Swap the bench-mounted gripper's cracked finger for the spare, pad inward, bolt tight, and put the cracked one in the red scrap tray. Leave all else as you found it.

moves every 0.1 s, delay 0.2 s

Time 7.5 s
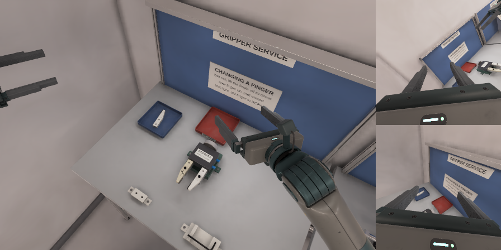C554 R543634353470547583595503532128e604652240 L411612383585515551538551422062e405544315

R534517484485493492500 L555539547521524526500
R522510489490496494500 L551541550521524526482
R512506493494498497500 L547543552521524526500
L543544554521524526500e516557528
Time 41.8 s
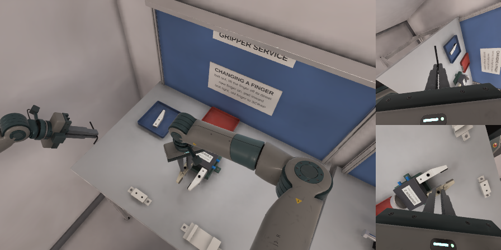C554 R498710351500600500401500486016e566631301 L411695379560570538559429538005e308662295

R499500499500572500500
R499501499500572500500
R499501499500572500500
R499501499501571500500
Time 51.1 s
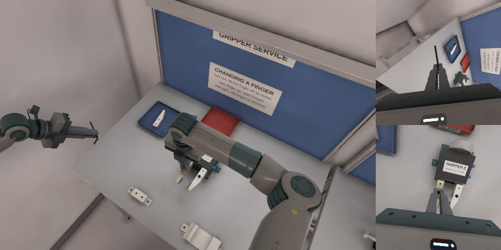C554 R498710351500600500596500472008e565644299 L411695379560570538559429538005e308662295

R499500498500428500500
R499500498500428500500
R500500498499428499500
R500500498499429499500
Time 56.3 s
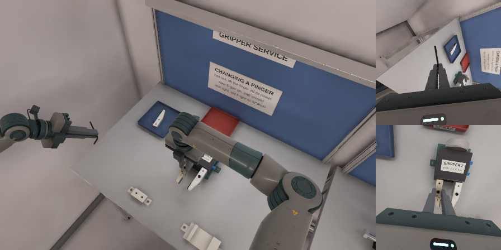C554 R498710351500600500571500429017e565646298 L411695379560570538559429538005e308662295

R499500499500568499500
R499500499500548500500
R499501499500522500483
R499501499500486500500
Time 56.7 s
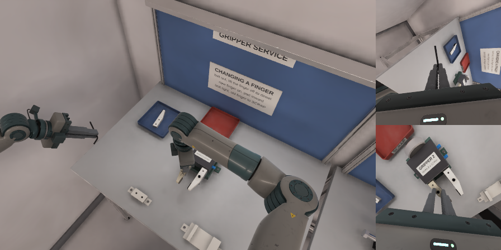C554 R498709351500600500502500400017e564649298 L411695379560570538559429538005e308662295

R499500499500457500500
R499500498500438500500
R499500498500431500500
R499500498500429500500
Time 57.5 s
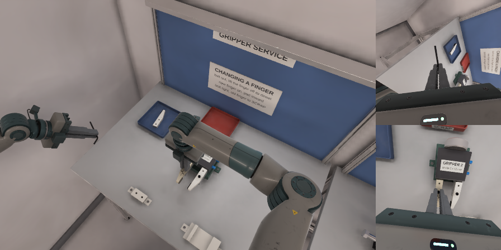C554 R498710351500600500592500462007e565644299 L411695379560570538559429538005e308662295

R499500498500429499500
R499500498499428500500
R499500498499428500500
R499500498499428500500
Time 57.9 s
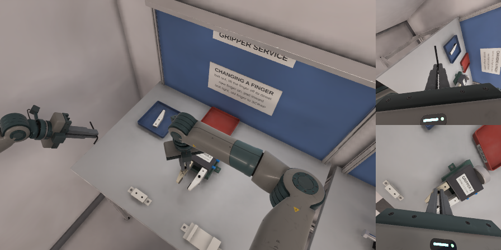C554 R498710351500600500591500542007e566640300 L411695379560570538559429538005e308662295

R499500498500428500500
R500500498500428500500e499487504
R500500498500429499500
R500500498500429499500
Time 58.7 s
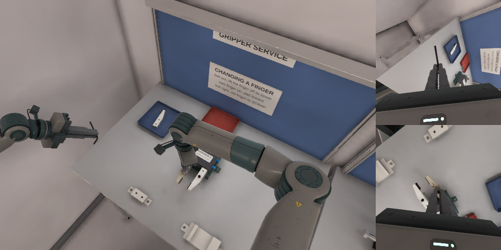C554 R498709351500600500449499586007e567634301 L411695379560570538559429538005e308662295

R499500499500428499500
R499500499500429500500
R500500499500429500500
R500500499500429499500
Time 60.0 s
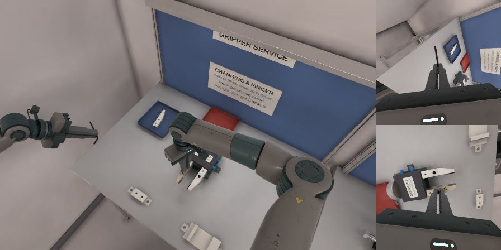C554 R498709351500600500420500440007e566630302 L411695379560570538559429538005e308662295

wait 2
R499501499500523500515
R499501499500546500509
R499501499500564500500e498503501
R499501499500569499500
R499500499500571499500
R499500499500571500500
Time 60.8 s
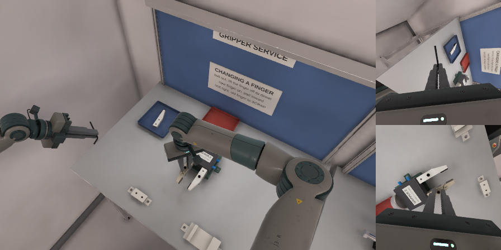C554 R498710351500600500401500486016e566631301 L411695379560570538559429538005e308662295

R499501499501572500500
R499501499501571500500
R499501499500571500500
R498500499500571500500
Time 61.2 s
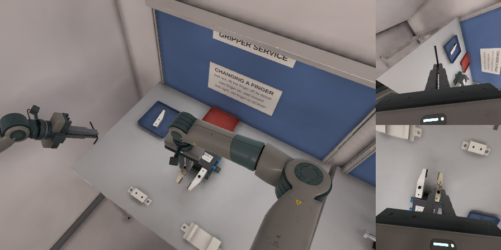C554 R498710351500600500423500564016e566633301 L411695379560570538559429538005e308662295

R499501499500572500500
R498500499500572500500
R499501499500571500500
R499501499500571500500
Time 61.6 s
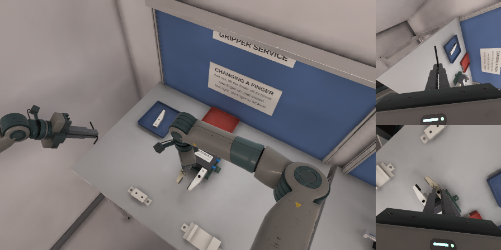C554 R498710351500600500496500600016e566636300 L411695379560570538559429538005e308662295

R499501499500571499500
R499501499500572499500e498505500
R498501499501572499500
R499500499501571499500
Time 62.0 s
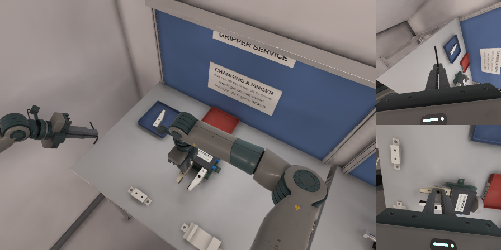C554 R498710351500600499571501570016e566639300 L411695379560570538559429538005e308662295

R499501499501571500500
R499500499500571500500
R499501499500571500500
R499501499500571500500
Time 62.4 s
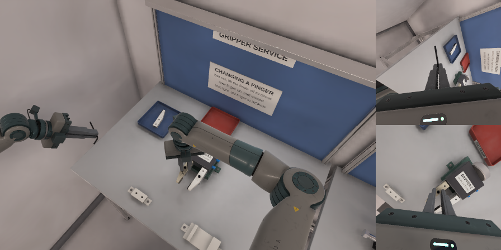C554 R498710351500600500600500494016e566642299 L411695379560570538559429538005e308662295

R499501499500572499500
R498501499500568500500
R499500499500548499500
R499500499500522500483
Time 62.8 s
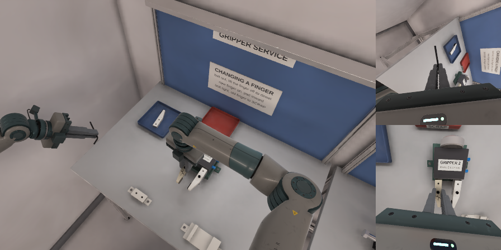C554 R498710351500600500563500422016e565647298 L411695379560570538559429538005e308662295

R499500499500486499500
R499500499500457500500
R499500499500438500500
R499500499500431500500
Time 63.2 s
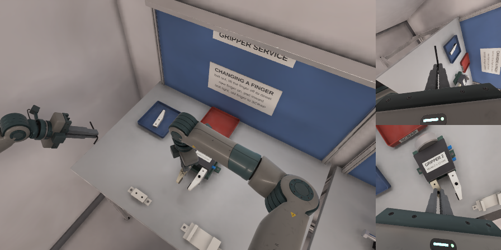C554 R498710351500600500547500412008e565647298 L411695379560570538559429538005e308662295

R499500499500429500500
R499500498500429500500
R499500498500429500500
R499500498500429500500
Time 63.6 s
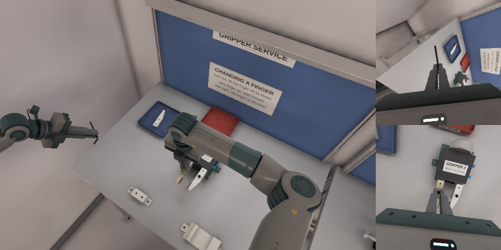C554 R498710351500600500596500472008e565643299 L411695379560570539559429538005e308662295

R499500498500429500500
R499500498500428500500
R499500498500428500500e499487504
R499500498500428500500
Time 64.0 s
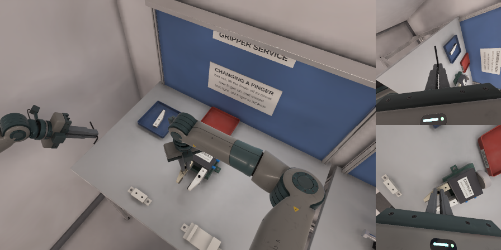C554 R498710351500600500586500552008e566640300 L411695379560570538559429538005e308662295

R500500498500429499500
R500500498500429499500
R500500499499429499500
R500500499499429499500
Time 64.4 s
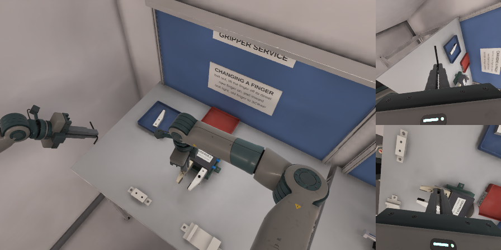C554 R498710351500600501519499598008e566636300 L411695379560570538559429538005e308662295

R500500499499429499500
R499500499500428500500
R499500499500428500500
R500500499500428499500
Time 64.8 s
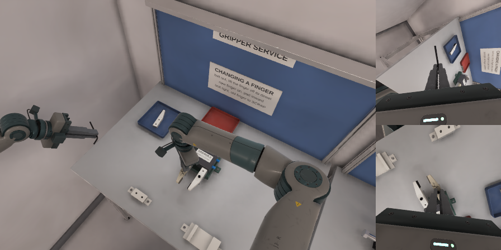C554 R498710351500600500440500580008e566633301 L411695379560570538559429538005e308662295

R500500499500429499500
R500500499500429499500
R499500499500429499500
R499500499500432500500
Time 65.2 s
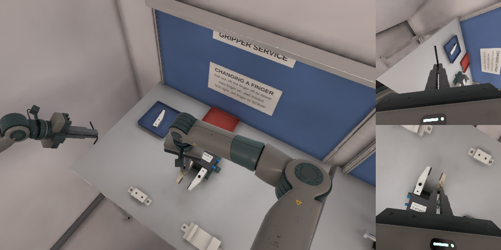C554 R498710351500600500400500509008e566631301 L411695379560570538559429538005e308662295

R499500499500452500500
R499500499500474500500
hold
hold
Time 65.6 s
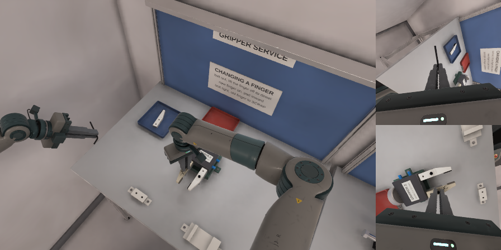C554 R498710351500600500418500443008e566630302 L411695379560570538559429538005e308662295

hold
hold
R499500499500523499515e499498501
R499500499500546499508
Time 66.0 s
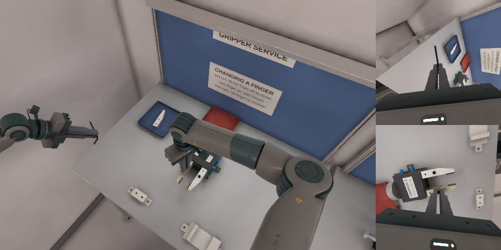C554 R498710351500600500420500440008e566630302 L411695379560570538559429538005e308662295

R499500499500564499500
R499500499500569500500
R499501499500571500500
R499501499501572500500
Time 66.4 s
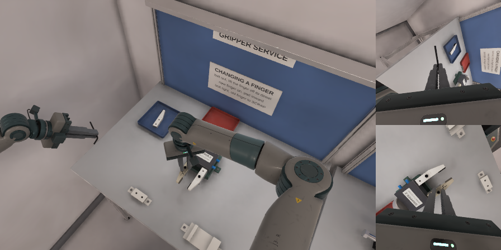C554 R498710351500600500400500497016e566630302 L411695379560570538559429538005e308662295

R499500499501572500500
R499500499501571500500
R499500499500571500500
R498501499500571500500
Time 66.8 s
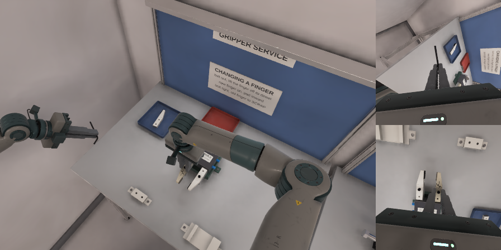C554 R498710351500600500430500572016e566633301 L411695379560570538559429538005e308662295

R499501499500571500500e497506501
R499501499500571500500
R499500499500572500500
R499501499500572500500
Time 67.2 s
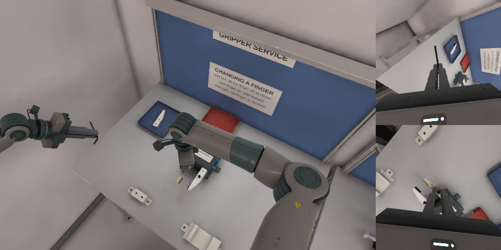C554 R498710351500600500506500600016e566636301 L411695379560570538559429538005e308662295

R499501499500572500500
R499500499500571499500
R499500499500571499500
R498500499501571499500
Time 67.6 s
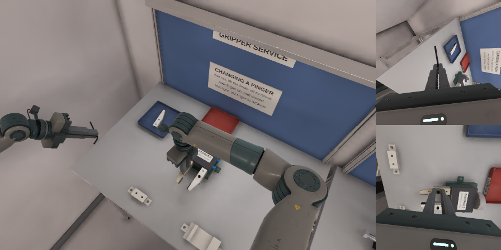C554 R498710351500600499578500562016e566639300 L411695379560570538559429538005e308662295

R499501499501571499500
R498501499501571500500
R499501499500571500500
R499500499500572500500e496509500
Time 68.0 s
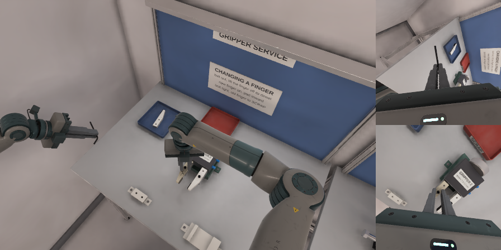C554 R498710351500600500599500484016e565643299 L411695379560570538559429538005e308662295

R499501499500572500500
R499501499500568499500
R499501499500548499500
R499500499500522500483
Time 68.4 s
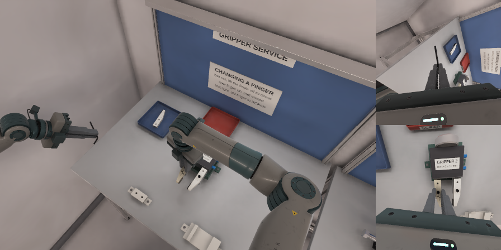C554 R498710351500600500555500417016e565646298 L411695379560570538559429538005e308662295

R499500499500486500500
R499500499500457500500
R499500498500438500500
R499500498500431500500
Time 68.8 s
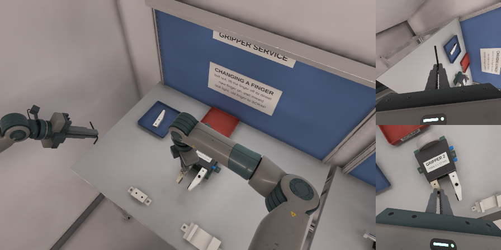C554 R498710351500600500554500416009e565647298 L411695379560570538559429538005e308662295

R499500498500429500500
R499500498500428500500
R499500498500428500500
R499500498500428500500
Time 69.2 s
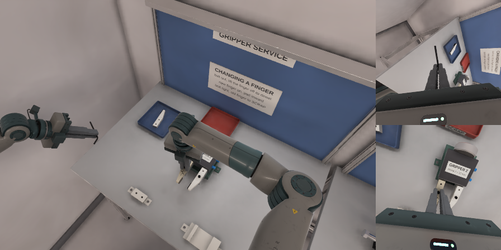C554 R498710351500600500598500481009e565643299 L411695379560570538559429538005e308662295

R499500498500428500500e500485504
R499500498500428500500
R499500498500428500500
R500500498500428500500
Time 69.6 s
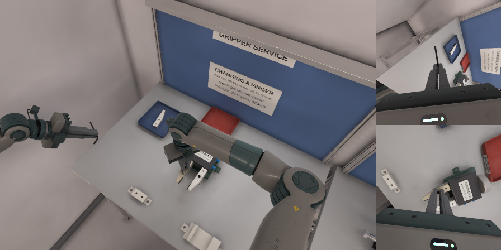C554 R498710351500600500580500560009e566639300 L411695379560570538559429538005e308662295

R500500498500428499500
R500500498500429499500
R500500498500429499500
R500500499499428499500
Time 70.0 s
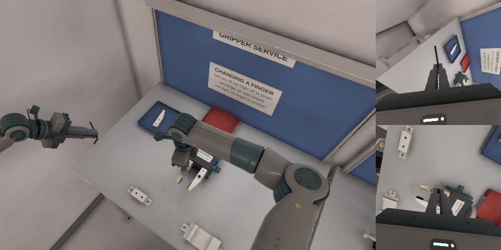C554 R498710351500600501509500600009e566636300 L411695379560570538559429538005e308662295

R500500499499428499500
R500500499500428499500
R500500499500428499500
R500500499500428499500
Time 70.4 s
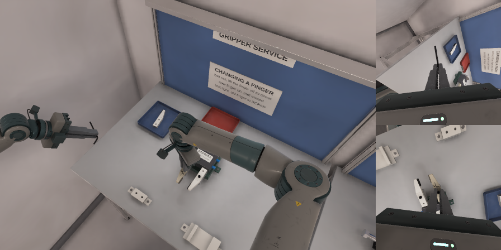C554 R498710351500600500432500574008e566633301 L411695379560570539559429538005e308662295

R500500499500428499500
R500500499500428499500
R499500499500429499500
R499499499500432499500
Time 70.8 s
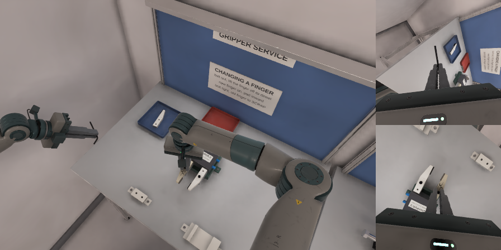C554 R498710351500600500400500499008e566631301 L411695379560570538559429538005e308662295

R499498499500452500500
R499497499500474500500
hold
R499498499
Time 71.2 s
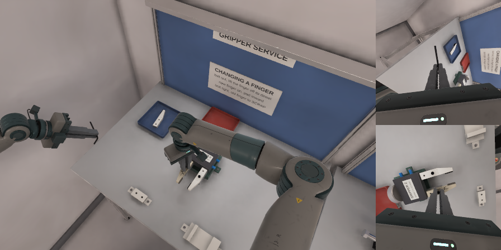C554 R498709351500600500419500441008e566629301 L411695379560570538559429538005e308662295

hold
hold
hold
R499495499
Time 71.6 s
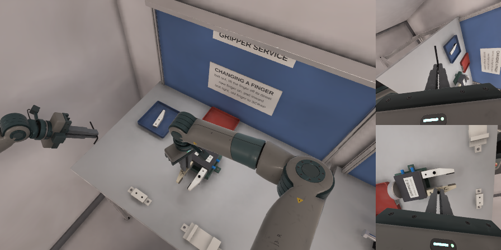C554 R498709351500600500420500440008e566629302 L411695379560570538559429538005e308662295

R498490499
R497484498500503500500
R493481495500508500500
R486482491500519500500e493488506
R477485487500530500500
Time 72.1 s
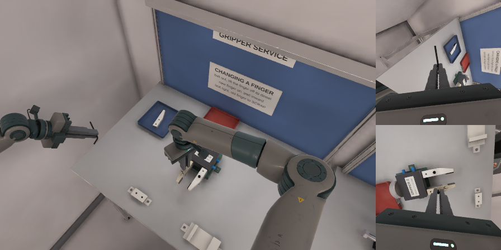C554 R498705351500600500419500441008e566627302 L411695379560570538559429538005e308662295

R470490483499540500500
R466496480499545500500
R465501479499548500500
R464505479500550500500
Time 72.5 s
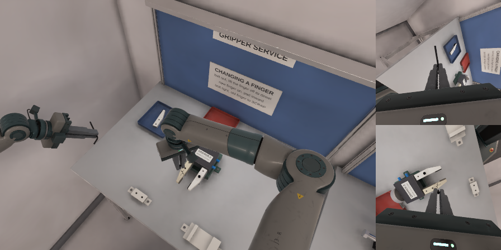C554 R490700346500600500404500473008e563624304 L411695379560570538559429538005e308662295

R464507479500550500500
R464509479500550500500
R464512478500550500500
R464515478500550500500
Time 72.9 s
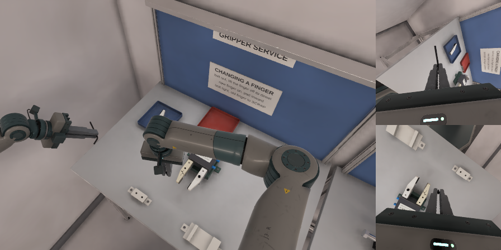C554 R479702339500600500405500530008e556628308 L411695379560570538559429538005e308662295

R464518479500550500500
R465521480500549500500
R468524481500544500500
R473526484501537500500
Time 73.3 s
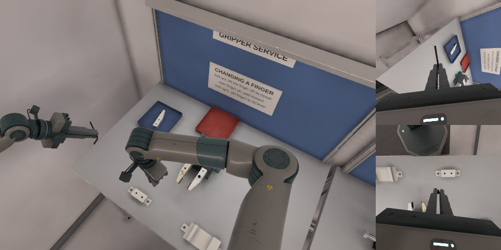C554 R467707332500600500437501577008e547635311 L411695379560570538559429538005e308662295

R481524488501526500500
R489520492501516500500
R494512496
R497506498500503500500
